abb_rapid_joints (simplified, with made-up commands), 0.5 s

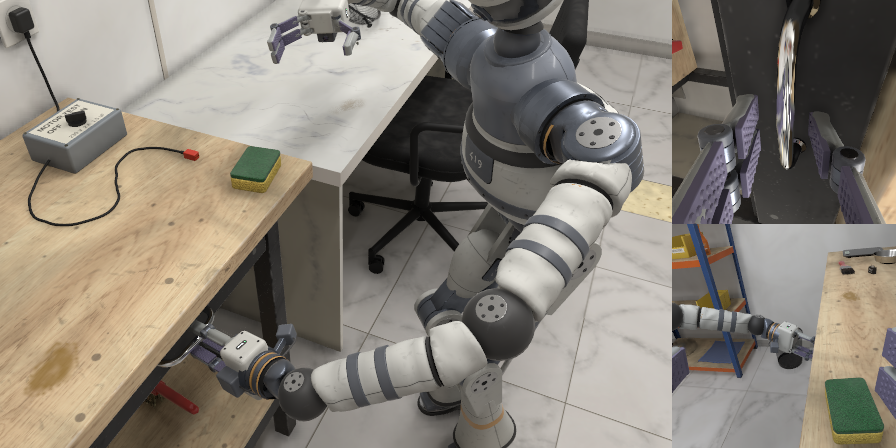R joints 150 106 72 139 135 38 -24, 331 -186 1061, 52 84 -17, 83 -54 -13, 120. L joints 83 34 92 52 -7 -39 -12, 616 110 759, 47 -84 -26, 19 -19 96, 35. Torso joints 402. Camera 629 784 1539, -25 -72 -65, -94 34 -1
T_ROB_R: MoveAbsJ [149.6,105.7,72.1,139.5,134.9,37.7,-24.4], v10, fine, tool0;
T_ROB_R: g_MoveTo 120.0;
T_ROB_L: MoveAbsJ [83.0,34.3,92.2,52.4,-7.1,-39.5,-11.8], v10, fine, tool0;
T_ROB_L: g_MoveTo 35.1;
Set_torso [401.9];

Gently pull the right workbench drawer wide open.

T_ROB_R: MoveAbsJ [149.7,105.6,71.9,139.3,135.1,37.7,-24.8], v10, fine, tool0;
T_ROB_L: MoveAbsJ [82.9,32.8,92.2,51.5,-6.9,-38.4,-11.9], v20, fine, tool0;
T_ROB_L: g_MoveTo 0.2;
